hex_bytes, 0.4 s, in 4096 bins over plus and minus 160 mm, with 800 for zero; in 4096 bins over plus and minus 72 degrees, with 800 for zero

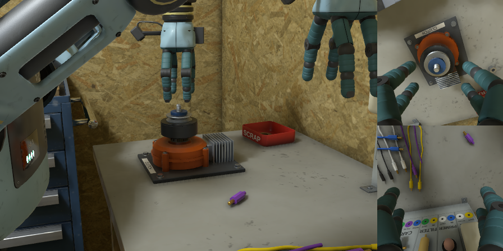R 202 96 588, 0 100 0, -11 0 99, 112, tips 19 -66 131, 19 66 131, -19 66 131, -19 -66 131. L -21 158 853, 0 100 0, 9 0 100, 66, tips 19 40 131, 19 -42 131, -19 -42 131, -19 42 131. Base. Camera 313, 0 26 97, 100 2 0

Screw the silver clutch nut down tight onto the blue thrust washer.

8008008008008008000008008008008008008008008008008008008006C2B027758048017F1AD380078E8028008A28028008A380280075E802800800800
